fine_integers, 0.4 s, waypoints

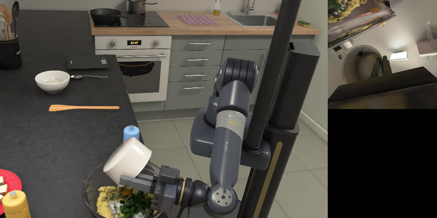R 254 624 181, 99 10 9, -11 99 12, 7. Camera 64 1131 691, 19 -84 -51, -96 -26 8
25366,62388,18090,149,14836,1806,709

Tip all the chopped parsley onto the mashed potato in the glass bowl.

25336,62374,18190,84,14768,1749,0
